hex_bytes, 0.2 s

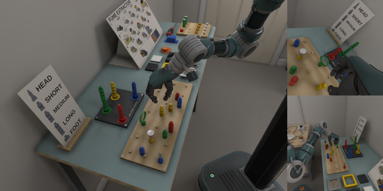R 26 557 558, 0 100 1, -100 0 -4, 22, tips 15 28 125, 24 65 126, 6 65 125, -10 40 66, -21 39 59. Base. Camera 1487, -5 69 72, 100 7 0

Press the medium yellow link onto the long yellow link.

8077D48107EB810814C55800800800800800800800800800800800800800800800800800800
